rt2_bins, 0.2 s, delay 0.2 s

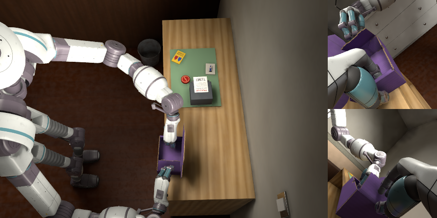R 672 -253 891, 36 72 -59, 5 62 78, 20, tips 21 38 153, 30 77 154, 6 80 155. L 689 -64 822, 9 -1 -100, 9 100 -1, 4, tips 21 -40 153, 30 -64 153, 6 -64 154. Base. Camera 688 -597 2393, -2 42 -91, 100 -2 -3

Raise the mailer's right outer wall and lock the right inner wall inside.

0 129 131 123 102 136 132 212 128 128 128 128 128 128 128 128 128 128 128 128 128 128 128 255 128 128 128 128 128 128 128 128 128 128 128 128
